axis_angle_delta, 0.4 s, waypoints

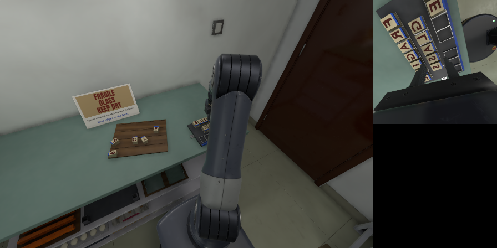R 464 -264 937, 1 0 -100, -99 12 -1, 46. Base. Head -26 47. Camera 13 117 1522, 61 -31 -73, -45 -90 0

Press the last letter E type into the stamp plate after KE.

position: 6.1 13.2 0.3; rotation: 0.04 -0.01 -1.00 9.5
base: 0.0 0.0 0.0
head: 0.2 0.0
